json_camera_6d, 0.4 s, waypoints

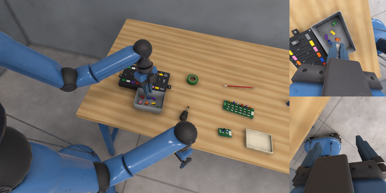R 125 242 828, -3 56 83, 59 68 -44, 94. L 15 -26 927, 10 70 71, -75 52 -41, 10. Camera 1660, 3 -56 -83
{"right": {"position": [0.125, 0.242, 0.828], "rotation": [0.806, -0.477, 0.351, 0.591, 0.679, -0.436], "gripper": 0.094}, "left": {"position": [0.015, -0.026, 0.927], "rotation": [0.657, 0.485, -0.577, -0.747, 0.524, -0.411], "gripper": 0.010}}

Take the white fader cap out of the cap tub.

{"right": {"position": [0.125, 0.242, 0.828], "rotation": [0.806, -0.477, 0.351, 0.591, 0.679, -0.436], "gripper": 0.094}, "left": {"position": [-0.027, -0.016, 0.918], "rotation": [0.880, 0.156, -0.449, -0.453, 0.560, -0.693], "gripper": 0.000}}
